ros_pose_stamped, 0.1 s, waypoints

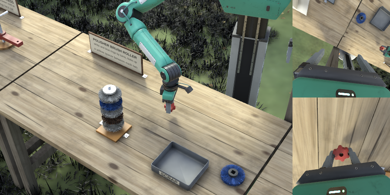R 416 -276 55, 0 -1 -100, 100 4 0, 48. L 475 250 486, 0 0 -100, 0 -100 0, 110. Camera 1862 149 1518, -69 -26 -68, -32 95 -3
right_pose: {position: {x: 0.4156, y: -0.2759, z: 0.0554}, orientation: {x: 0.692, y: 0.722, z: -0.005, w: 0.003}}
right_gripper: {position: 0.0477}
left_pose: {position: {x: 0.4746, y: 0.2501, z: 0.4860}, orientation: {x: -1.000, y: 0.000, z: 0.001, w: 0.000}}
left_gripper: {position: 0.1100}

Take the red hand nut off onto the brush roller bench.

right_pose: {position: {x: 0.4148, y: -0.2753, z: 0.0206}, orientation: {x: 0.695, y: 0.719, z: -0.005, w: 0.001}}
right_gripper: {position: 0.0379}
left_pose: {position: {x: 0.4750, y: 0.2494, z: 0.4862}, orientation: {x: -1.000, y: 0.000, z: 0.001, w: 0.000}}
